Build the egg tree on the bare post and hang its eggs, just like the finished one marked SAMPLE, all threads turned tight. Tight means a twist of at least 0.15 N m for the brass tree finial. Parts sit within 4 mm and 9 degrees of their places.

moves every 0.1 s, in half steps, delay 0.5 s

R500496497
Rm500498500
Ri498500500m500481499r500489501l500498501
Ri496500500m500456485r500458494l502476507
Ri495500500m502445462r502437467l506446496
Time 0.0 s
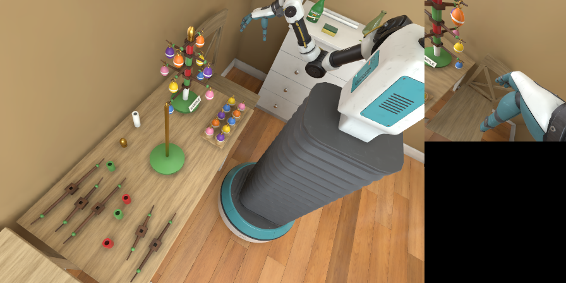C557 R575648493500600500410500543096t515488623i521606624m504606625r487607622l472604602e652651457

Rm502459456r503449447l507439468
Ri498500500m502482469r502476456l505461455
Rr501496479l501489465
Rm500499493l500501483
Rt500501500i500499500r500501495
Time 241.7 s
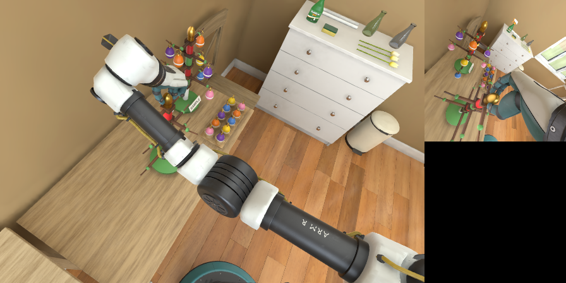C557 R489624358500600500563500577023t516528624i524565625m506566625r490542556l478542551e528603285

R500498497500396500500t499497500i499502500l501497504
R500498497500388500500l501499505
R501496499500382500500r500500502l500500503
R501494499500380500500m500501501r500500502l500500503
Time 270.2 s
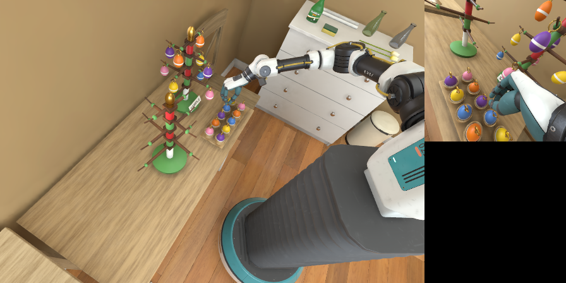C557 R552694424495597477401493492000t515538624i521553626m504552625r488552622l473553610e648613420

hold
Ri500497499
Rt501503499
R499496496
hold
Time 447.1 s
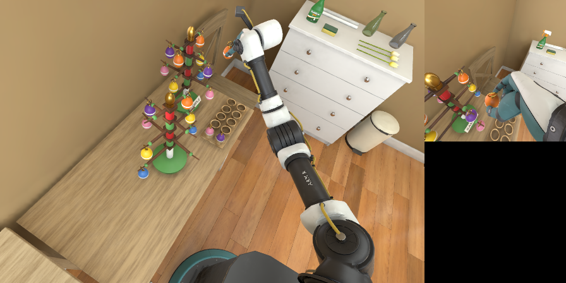C557 R541632433453587517534500594020t515521624i515569626m507543569r490541562l479540555e580632336

hold
B500502500
B498509500
B495520500
B493532500
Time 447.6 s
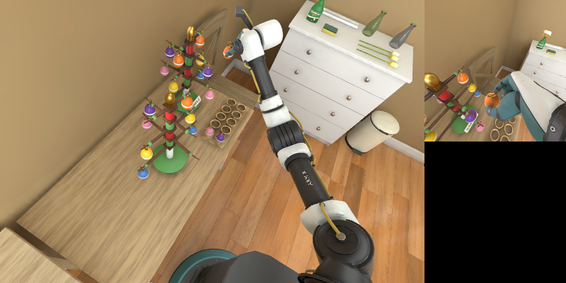C557 R541632434453587517534500594020t516521625i515569626m507543569r490542561l479540555e580632336

B491543500
B489551499
R500496494 B488557499
B488559500
B487560500
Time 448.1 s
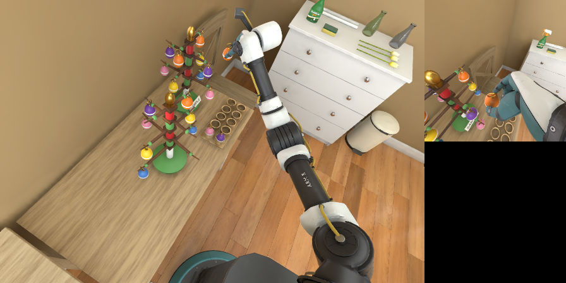C557 R540633431453587516534501594020t516521625i515569626m507543569r490542561l479540555e579632332

B487559499
B489555499
B490547500
B492538500
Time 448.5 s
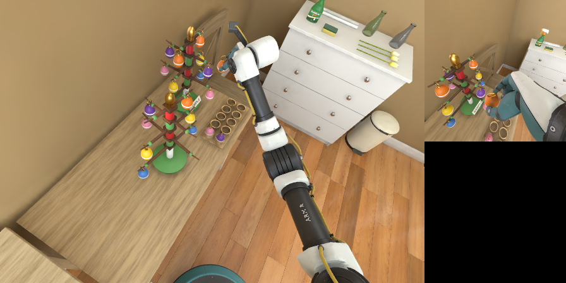C557 R534631409453587517534500594020t516521625i515569626m507543569r490542561l479540555e573632312

B494527500
B497516500
hold
hold
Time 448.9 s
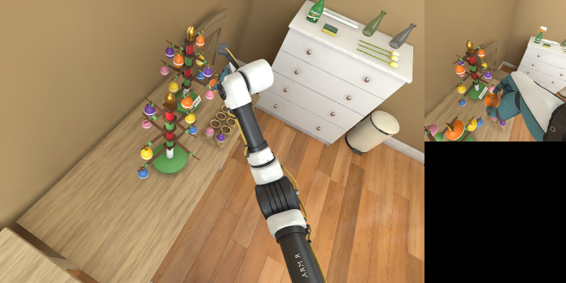C557 R527631384453587517534500594020t516521625i515569626m507543569r490542561l479540555e565632287

hold
hold
hold
hold
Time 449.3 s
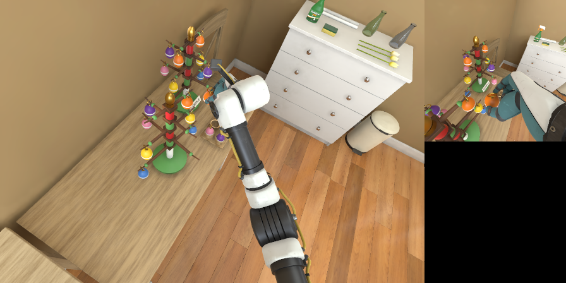C557 R523631372453587517534500594020t516521625i515569626m507543569r490542561l479540555e561632274

hold
hold
hold
hold
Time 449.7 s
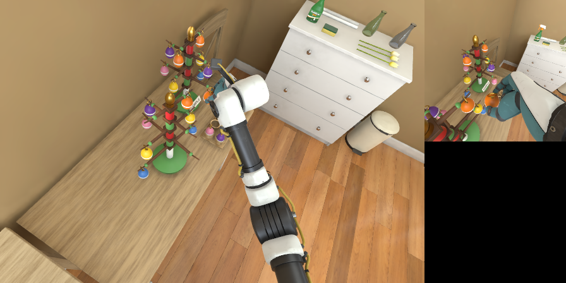C557 R523632373453587517534501594020t516521625i515569626m507543569r490542561l479540555e561632275

hold
R495492486500504500500
R487490474503510500500
R471488456504520499500
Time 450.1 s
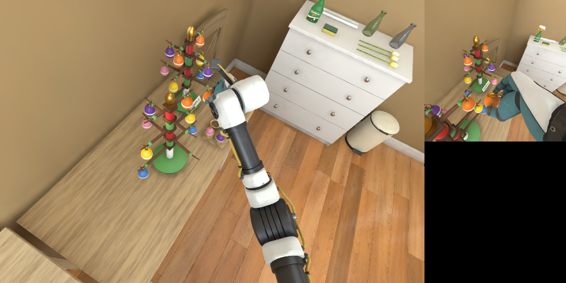C557 R523632372453587517534500594020t516521625i515569626m507543569r490542561l479540555e561632274

R458488441504530499500
R446488425504536499500
R440490417503540500500
R434498411503542500500
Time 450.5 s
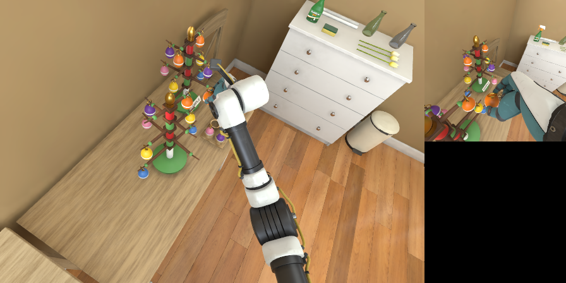C557 R522631371453587518536500593020t516521625i515569626m507543569r490542561l479540555e561633274

R432508408500542500500
R426520405500540500500
R422528409497540500500
R414534421496540501500
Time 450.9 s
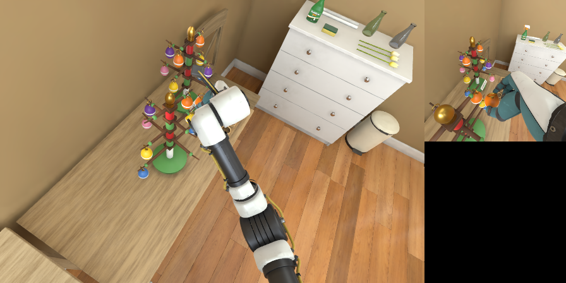C557 R515630362458586528552497586020t516521625i515569626m507543569r490542561l479540555e555639271

R405532438496540501500
R405524462499534501500
R413516484499528501500
R434508497499522501500
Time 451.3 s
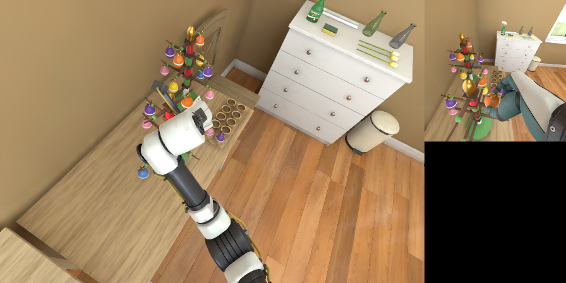C557 R501632345467586540574497567020t516521625i515569626m507543569r490542561l479540555e534647262

R453504501499514501500
R474500501499508501500
hold
hold
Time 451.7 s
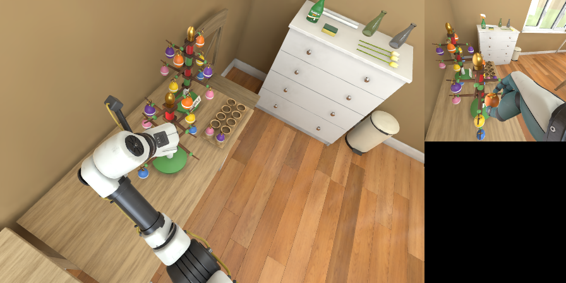C557 R483639333478586546589499545020t516521625i515569626m507543569r490542561l479540555e514643249

hold
hold
hold
hold
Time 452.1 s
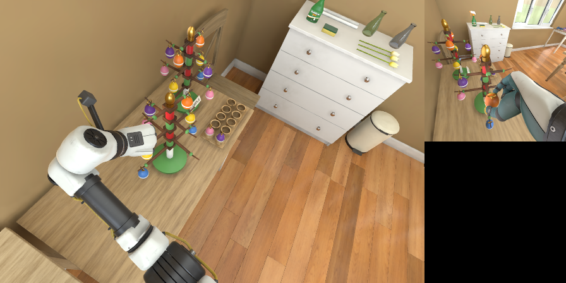C557 R472641334483587547594500534020t516521625i515569626m507543569r490542561l479540555e505631247

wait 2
R504496499500496503500
R507496502500494506500
R511496506498490510500
R512496508497488511500
R514496509495488512500
R514498509497488511500
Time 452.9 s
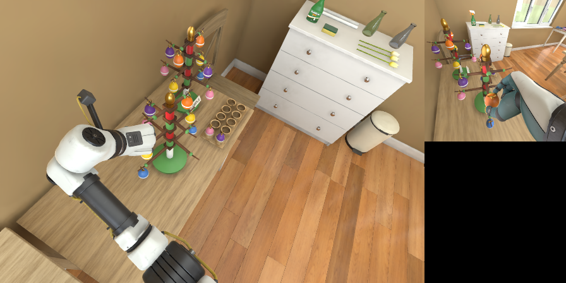C557 R472641334483587547594500534020t516521625i515569626m507543569r490542561l479540555e505631247

R519498515498492507500
R523500520498496504500
R524500524
R523500523
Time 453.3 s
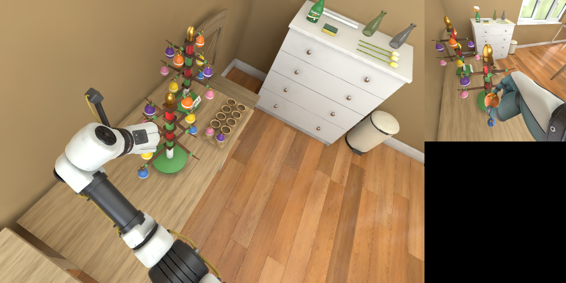C557 R473641336475586544592506540020t516521625i515569626m507543569r490542561l479540555e508634249

R516504515
R509506508
R504506499
hold
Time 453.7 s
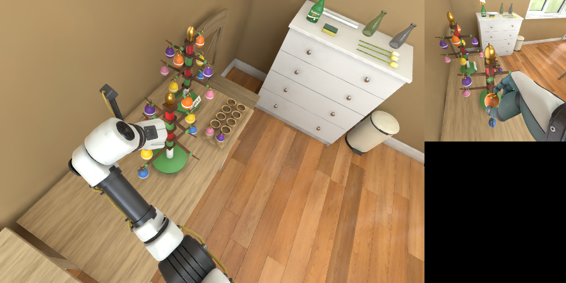C557 R476641339468585541589512545020t516521625i515569626m507543569r490542561l479540555e512637252

hold
hold
R500500497
R500502497
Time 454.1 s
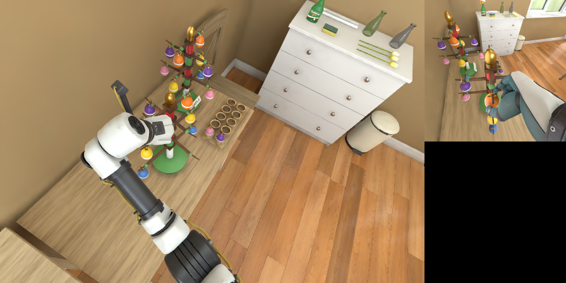C557 R480643343468585541589512545020t516521625i515569626m507543569r490542561l479540555e514637254

R500502497t499506499i500495499
hold
hold
R500502497t499503500i500498500
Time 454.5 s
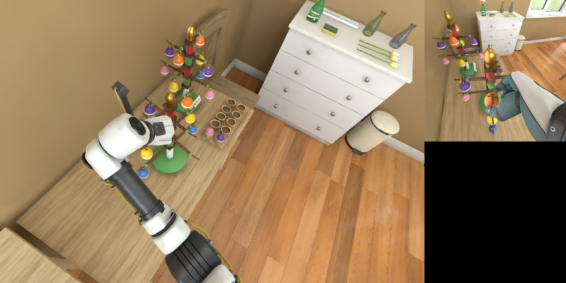C557 R480643343468585541589512545020t516521625i515569626m507543569r490542561l479540555e515637254

Rt500500501i501500500
Rt500498500i500502500
R500500494t500496500i500504500
R502492485t500491499i500512500m500500501r500500501l500500501
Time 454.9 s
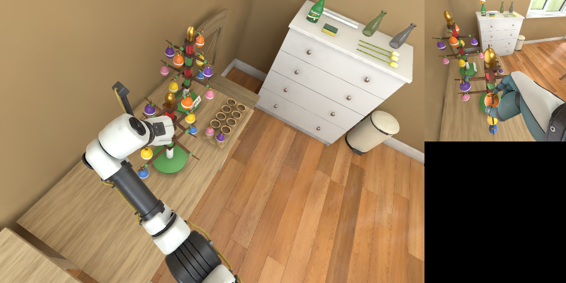C557 R480643343468585541589512545020t517521625i515569626m507543569r490542561l479540555e515637254

R504486475t499492499m500500503r500500502l500500502
R507478462t499497499i500506499m500500504
R511476458500498500500m500500504r500500502l500500502
R520476474501494499500r499500502l500500502
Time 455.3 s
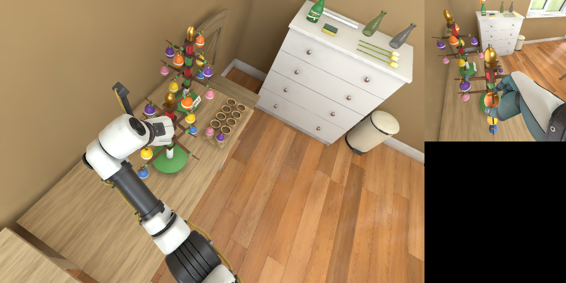C557 R480644343468585541589512545023t517519625i515570626m507543569r490542561l479540555e515638254

R533476501501488499500
R549474526501482499500r500500502
R561468542501476499500r500499501l500499501
R565462549503474497500m500500501
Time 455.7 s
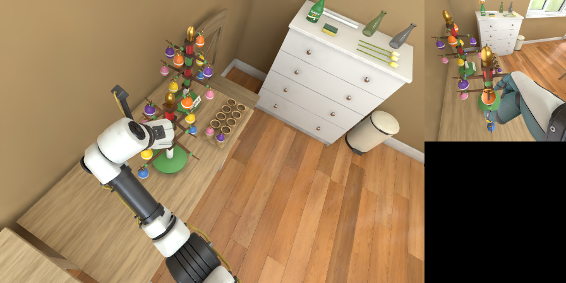C557 R481642338468585541588512545035t516512624i515580625m507543572r490542563l478540557e515641252

R558458550502474496500r500499501
R541464541500480497500l501500501
R525474528500486500500
R511486512500494500500
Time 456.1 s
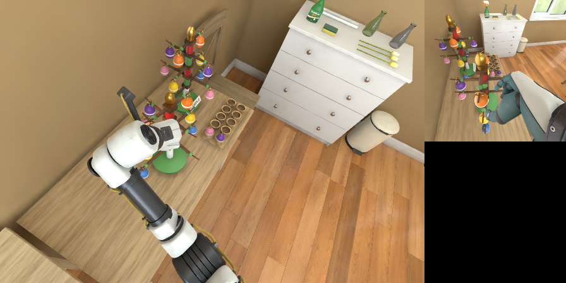C557 R486639338465585539585511552034t516513624i515580625m507543574r490542565l478540558e520643255

hold
hold
hold
B500499500
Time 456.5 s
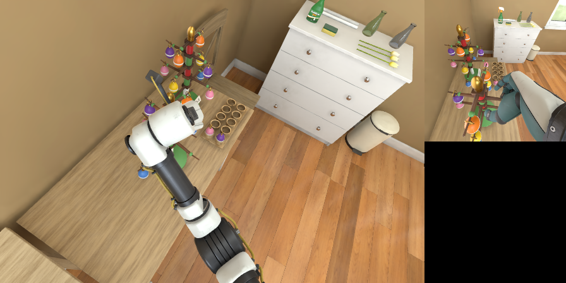C557 R498631349460586532574509566034t516513624i515580625m507543575r490540566l478539560e532640264

B498494500
B496487500
B495481500
B494475500
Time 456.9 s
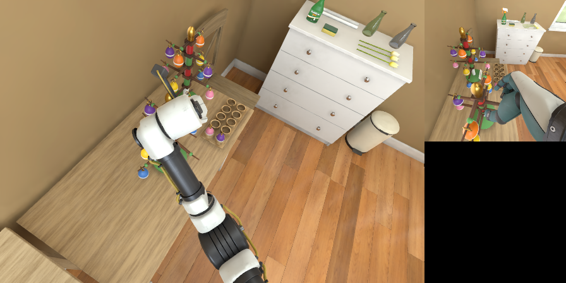C557 R499630350460586532573509568034t516513624i515580625m507543575r490540566l479539560e532639264

B492469500
B490464500
B489461500
B489458499
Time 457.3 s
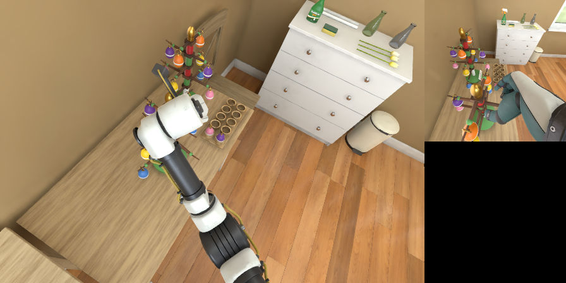C557 R500630351460586532573509568034t516513624i515580625m507543575r490540566l479539560e534639266

B488457499
B488455500
B488455500
B488456500
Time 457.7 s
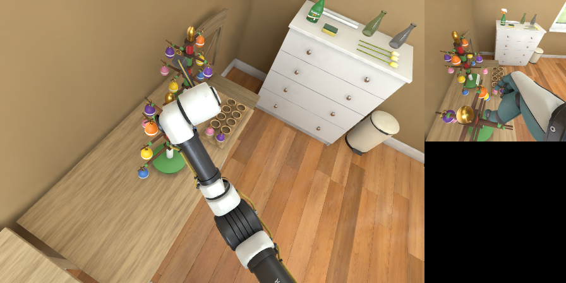C557 R511631363460586532573509567034t516513624i515580625m507543575r490540566l479539560e546639279

B489459500
B490462500
B491467500
B492471500
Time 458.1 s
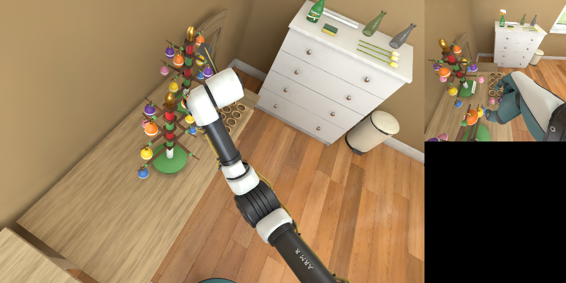C557 R524631375460586532573509567034t516513624i515580625m507543575r490540566l479539560e557639289

B494477500
B495482500
B497489500
hold
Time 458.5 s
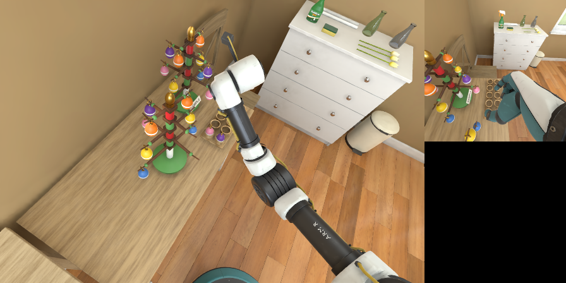C557 R537631388460586532573509567034t516513624i515580625m507543575r490540566l479539560e569639303

hold
hold
R503508497500496500500 B500500500
R506526500500490500500
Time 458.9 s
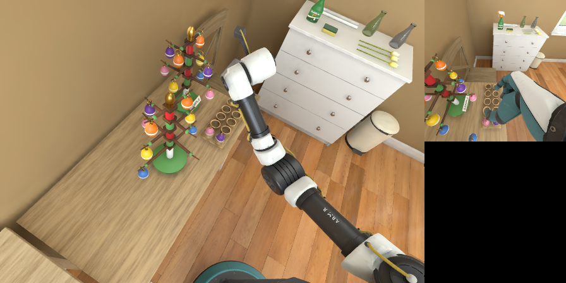C557 R544631396460586532573509567034t516513624i515580625m507543575r490540566l479539560e577639310

R506552500501482499500
R503572497503474497500
R500592494503468497500
R499602493503462497500
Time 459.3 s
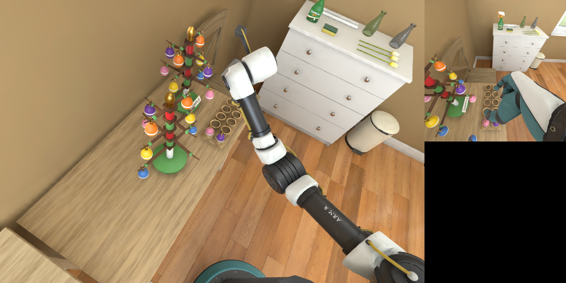C557 R544630396460586532573509567034t516513624i515580625m507543575r490540566l479539560e578639311

R500608494504460499500
R500608497504462499500
R499610496504462499500
R499608496504462499500
